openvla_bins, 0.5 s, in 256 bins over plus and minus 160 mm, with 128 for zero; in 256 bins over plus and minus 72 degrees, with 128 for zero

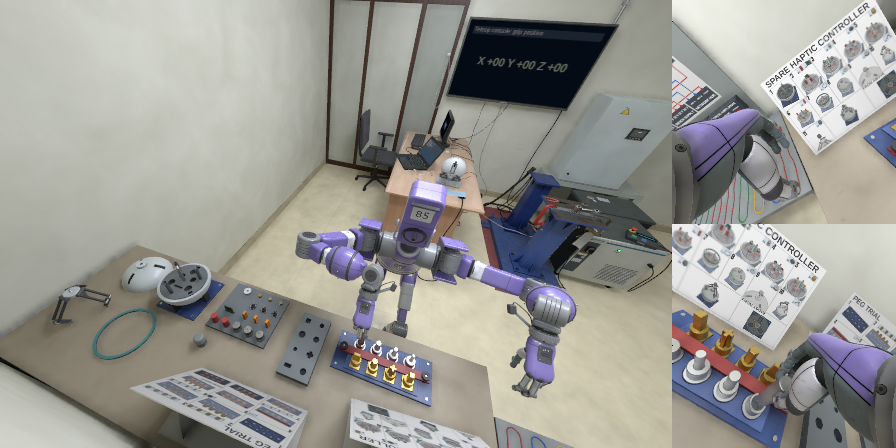R 101 391 890, -5 77 63, -31 59 -75, 17, tips 15 31 124, 24 63 125, 6 63 125, -10 42 56. L 526 443 703, -6 78 63, 31 -58 75, 50, tips 15 -14 124, 24 -80 125, 6 -79 125, -10 -40 66. Base. Camera 1000, 6 -77 -63

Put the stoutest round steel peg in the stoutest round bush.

128 133 133 128 128 128 6 127 128 128 128 128 128 128 128 128 128 129 128 128 128 128 128 128 128 134 128 128 128 128 128 128 128 128 128 128 128 128 128 128 128
